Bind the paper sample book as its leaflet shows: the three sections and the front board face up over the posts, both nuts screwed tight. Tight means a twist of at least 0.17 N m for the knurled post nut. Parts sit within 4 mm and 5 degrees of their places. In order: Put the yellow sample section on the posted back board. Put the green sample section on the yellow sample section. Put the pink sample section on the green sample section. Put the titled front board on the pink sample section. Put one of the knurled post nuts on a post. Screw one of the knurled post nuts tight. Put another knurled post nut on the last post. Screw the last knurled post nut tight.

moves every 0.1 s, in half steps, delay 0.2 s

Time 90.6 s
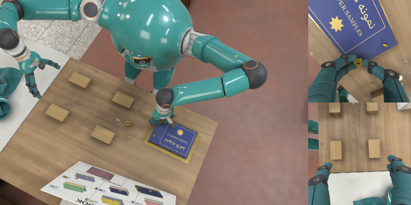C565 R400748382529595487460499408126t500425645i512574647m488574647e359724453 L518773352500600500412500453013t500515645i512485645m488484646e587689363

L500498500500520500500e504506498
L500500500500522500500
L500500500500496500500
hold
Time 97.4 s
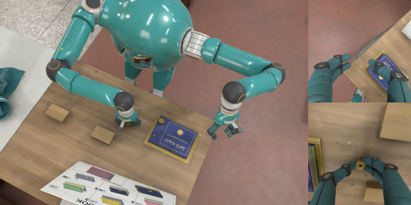C565 R483779351500600500402500522016t500483645i512515646m488517646e416730384 L574745329507595470406496466041t500530645i512471647m488472646e625725386

R517444492500482500500i500494498
R523458488500464500500
R528478485500442500500t500510496 L500500500
R528492483498426500500i500493498
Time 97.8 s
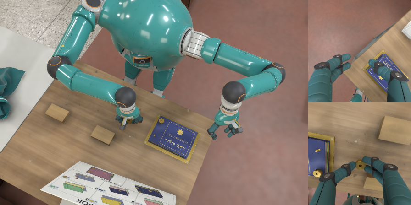C565 R486768349500600500401500512016t500483645i512514646m488517646e419723383 L574745329507595470406496466041t500530645i512471647m488472646e625725386

R528500483498420500500m500490497
R528502483498420498500t500511496i500492498m500489497
R528502483498420498500i500492497
R528502483498418500500
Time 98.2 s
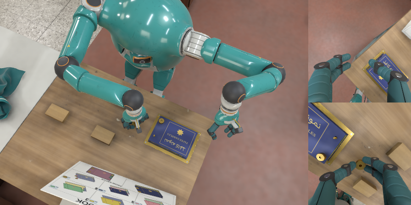C565 R492766346500600500409500458015t500483645i512514646m488517646e427721382 L574745329507595470406496466041t500530645i512471647m488472646e625725386

R528502485498418500500
R528502485498420498500
R528502483498420498500
R530502483496418498500
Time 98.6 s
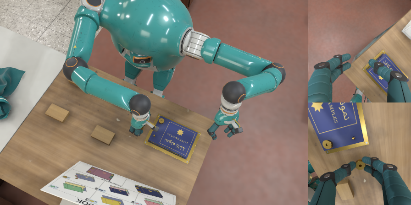C565 R498767342500600501450500413015t500483645i512514646m488517647e434721381 L574745329507595470406496466041t500530645i512471647m488472646e625725386

R530502483496420498500
R528502483498420500500
R528502485498420500500
R526502485498424500500
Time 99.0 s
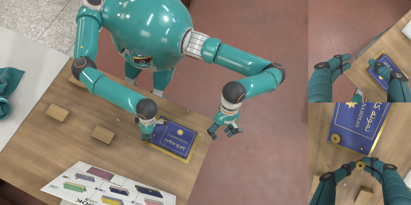C565 R505767338500600500509500400015t500483645i512514646m488517647e442720381 L574745329507595470406496466041t500530645i512471647m488472646e625725386

R519502488498442500500
R513502493498462500500
R506500497498480500500
hold
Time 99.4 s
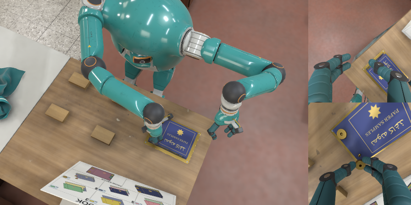C565 R509768335500600500556500417015t500483645i512514646m488517647e451719382 L574745329507595470406496466041t500530645i512471647m488472646e625725386

hold
hold
R502502502i500494498m500489496
R504504504
R505508507
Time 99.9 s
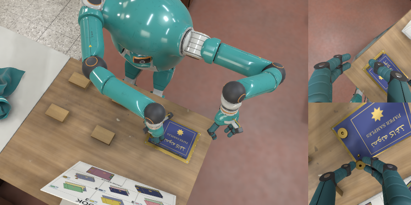C565 R510768335499600500560500420015t500483645i512514646m488517647e452719382 L574745329507595470406496466041t500530645i512471647m488472646e625725386

R507510511
R507510511
R503506506
hold
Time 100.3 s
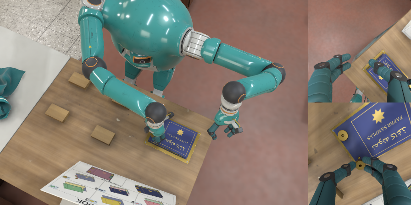C565 R511769336500600499560500420015t500483645i512514646m488517647e452720382 L574745329507595470406496466041t500530645i512471647m488472646e625725386

hold
R500500500
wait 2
R500502500
R500506502
R500506502
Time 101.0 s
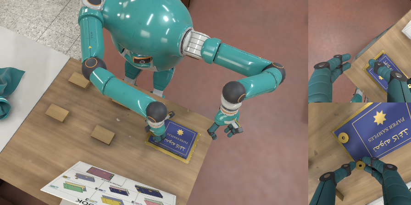C565 R512770337500600500560500420015t500483645i512514646m488517647e452721382 L574745329507595470406496466041t500530645i512471647m488472646e625725386

R500506500
R500508500
R500510500
R500508500
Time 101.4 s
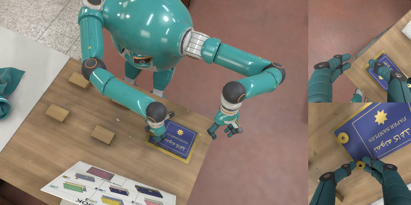C565 R512771337500600500560500420015t500483645i512514646m488517647e451721381 L574745329507595470406496466041t500530645i512471647m488472646e625725386

R500508500
hold
R500502500
hold
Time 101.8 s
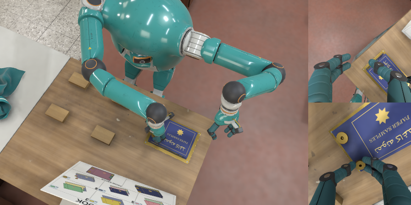C565 R512773337500600500560500420015t500483645i512514646m488517647e451723381 L574745329507595470406496466041t500530645i512471647m488472646e625725386

hold
R500502500502544500500
R500502500504590500500
R500502500502604500500
R500502500502606500500
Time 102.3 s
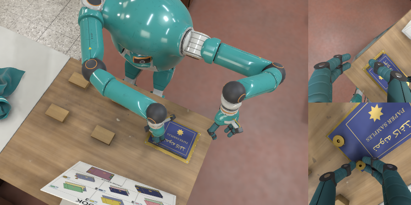C565 R512773337500600500540500409015t500483645i512514646m488517646e451723381 L574745329507595470406496466041t500530645i512471647m488472646e625725386

R500502500504608500500
R500502502504608502500
R500502502502608502500e500508500
R500502502502606502500
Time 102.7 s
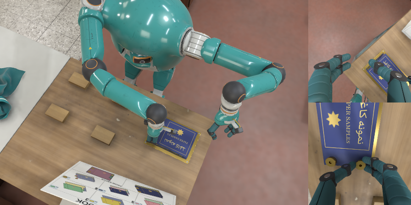C565 R512774337500600500462500408015t500483645i512514646m488517646e452722381 L574745329507595470406496466041t500530645i512471647m488472646e625725386

R500502502504606500500
R500502502504608500500
R500502502502608500500
R502502504502606502500
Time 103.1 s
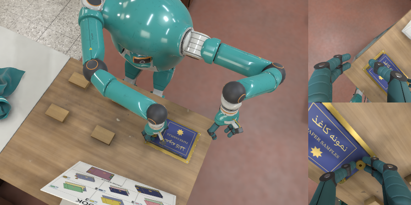C565 R512774337500600500407500464015t500483645i512514646m488516646e452723382 L574745329507595470406496466041t500530645i512471647m488472646e625725386

R502502504504606500500
R502502504504606500500
R502502504502606500500
R502502504502606500500
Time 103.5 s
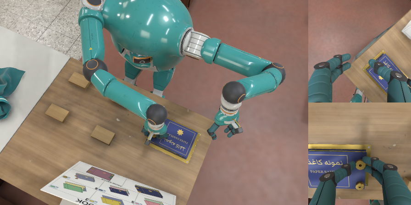C565 R512774336500600500410500543015t500483645i512514646m488516646e452723382 L574745329507595470406496466041t500530645i512471647m488472646e625725386

R502502504504606500500e500512500
R504502504504606500500
R504502504502608500500
R504502502502606502500
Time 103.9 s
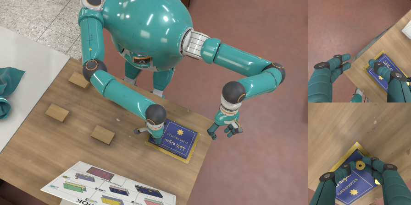C565 R512774336500600500469500595015t500483645i512514646m488516646e452724381 L574745329507595470406496466041t500530645i512471647m488472646e625725386

R504502502504606500500
R504502502502606500500
R504502502502606500500
R504502502502606500500 L500500500
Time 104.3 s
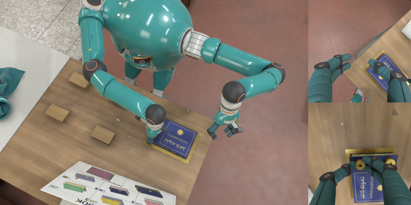C565 R511774337500600500548500588015t500483645i512514646m488516646e452724381 L574745330507595470406496466041t500530645i512471647m488472646e625725386

R502502502502608500500
R502502500502608500500t500509497i500496499m500492497
R502502500504606500500t500503499i500499500m500497499
R502502500502598500500t500499500i500501500m500501500
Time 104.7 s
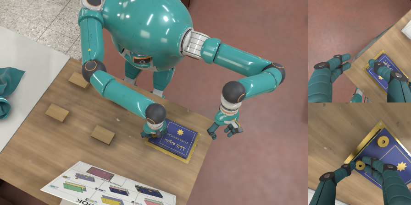C565 R511774337500600500597500526015t500483645i512514646m488516646e451725381 L574745330507595470406496466041t500530645i512471647m488472646e625725386

R502502500502562500500t500498500i500502500m500502500
Rt500497500i500503500m500503500
R500502500500504500500t500496500i500505500m500504500
Rt500494500i500507500m500505500
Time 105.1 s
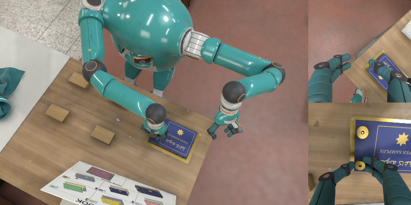C565 R512774337500600500595500469019t500481645i512516646m488518647e451725381 L574745329507595470406496466041t500530645i512471647m488472646e625725386

Rt500496500
hold
R500498498500492500500
R500498498500454500500
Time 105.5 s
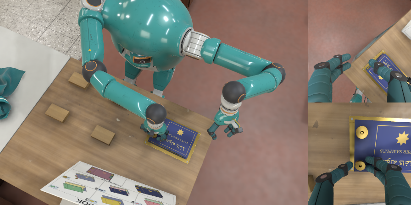C565 R512774337500600500595500469030t500476645i512522646m488523647e451725381 L574745329507595470406496466041t500530645i512471647m488472646e625725385

R500498500498412500500
R500500500498394498500
R500500498498392498500
R500498498498390500500
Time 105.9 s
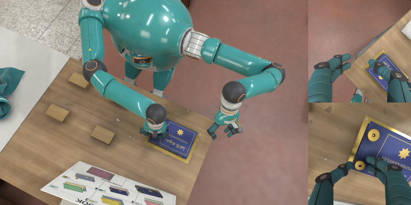C565 R512774337500600500599500513031t500475645i512523646m488524647e452724381 L574745329507595470406496466041t500530645i512471647m488472646e625725385

R502498500496390500500
R502498500498390498500
R500498498498390498500
R500500500498390498500
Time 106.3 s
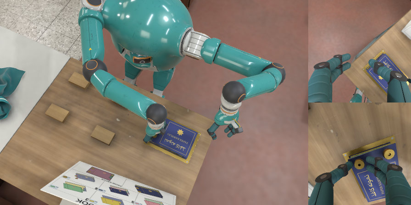C565 R512773337500600500557500582031t500475645i512523646m488524647e452724381 L574745329507595470406496466041t500530645i512471647m488472646e625725385

R502500500498390500500
R502500500498390500500
R502500500498390498500
R500500500498390498500
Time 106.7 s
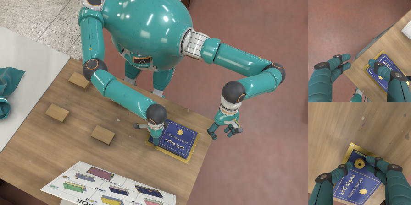C565 R512773337500600500477500597031t500475645i512523646m488524647e452723381 L574745329507595470406496466041t500530645i512471647m488472646e625725385

R500500500496392498500
R502498502496392498500
R500500502498390500500
R500500500498390500500
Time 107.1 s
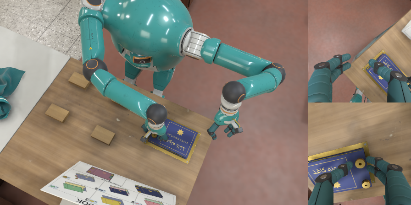C565 R512773337500600500412500548031t500475645i512523646m488524647e452723382 L574745329507595470406496466041t500530645i512471647m488472646e625725385

R500500500498390498500
R500498502498390498500
R500500502498390498500
R500500502498390500500
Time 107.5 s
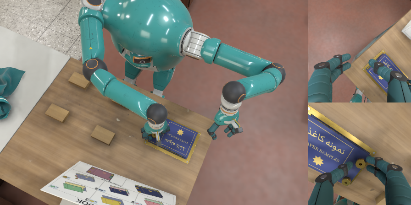C565 R512773337500600500406500467031t500475645i512523646m488524647e452722382 L574745329507595470406496466041t500530645i512471647m488472646e625725385

R498500500498392500500
R500500500498390498500
R498500500498390498500
R498500500498390498500
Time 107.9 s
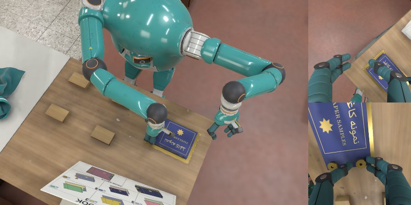C565 R512773337499600500461500408031t500475645i512523646m488524647e452722381 L574745329507595470406496466041t500530645i512471647m488472646e625725385

R498500500498392498500t500504500i500496500m500496500
R500502500498392498500t500505500m500495500
R500502500498398500500i500495500m500495500
R500500500498436500500t500505500i500495500m500495500
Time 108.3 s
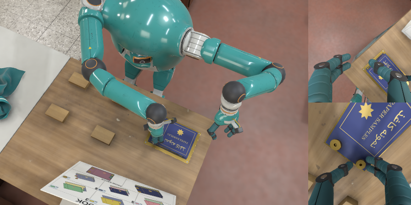C565 R512773337500600500542500409028t500477645i512522646m488522647e451722381 L574745329507595470406496466041t500530645i512471647m488472646e625725385

R500498500498478500500t500505500i500495500m500495500
R500500500500496500500t500501500i500499500m500499500
Rt500504498i500498499m500497498
R500500500t500507497i500496498m500494497
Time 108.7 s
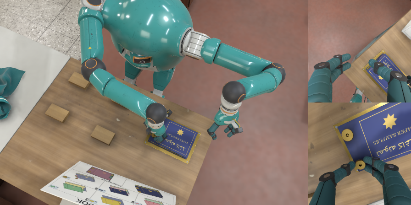C565 R512773337500600500574500432018t500482646i512517647m488518647e451722381 L574745329507595470406496466041t500530645i512471647m488472646e625725385

R500500500500508500500t500508497i500495498
R500500500500548500500t500509497i500494498m500492498e498508500
R500500500502588500500
R502500500502606500500t500507497
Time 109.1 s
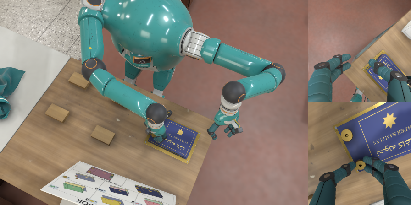C565 R512773337500600500569500427016t500483645i512516646m488517646e451722381 L574745329507595470406496466041t500530645i512471647m488472646e625725385

R502500500502610502500i500495499
R500500500502610502500t500508497
R500500500502610500500t500509497i500494498m500491497
R500500500502610500500t500510496i500492497m500490496
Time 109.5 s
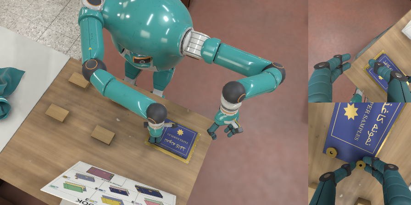C565 R512773337500600500496500400016t500483645i512516646m488517646e452723381 L574745329507595470406496466041t500530645i512471647m488472646e625725386

R500500502504610500500t500511496m500489496
R500500502504610502500
R500500502504610502500m500490497
R500500502502610500500e500508498
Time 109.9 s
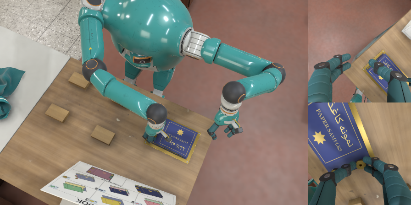C565 R512773337500600500423500436015t500484645i512515646m488517646e452723381 L574745329507595470406496466041t500530645i512471647m488472646e625725386

R500500502502610500500
R500500504504610500500
R502500504504610502500
R502500504504608502500
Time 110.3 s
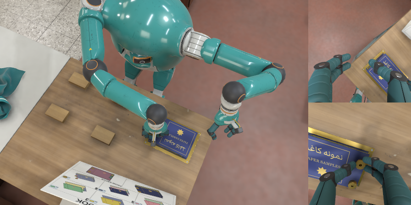C565 R512773337500600500401500515015t500483645i512515646m488516646e452724381 L574745329507595470406496466041t500530645i512471647m488472646e625725385

R502500504502608500500
R502500504502610500500
R502500504504610500500
R502500504504610500500
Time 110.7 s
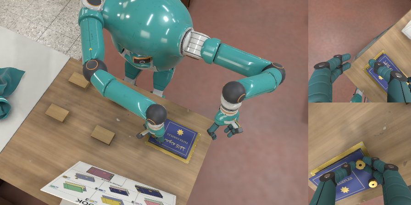C565 R512774336500600500445500583015t500483645i512515646m488516646e452723381 L574745329507595470406496466041t500530645i512471647m488472646e624725385

R502500504502610500500
R502500504502608502500e504508498
R504500502504608500500
R504500502504610500500
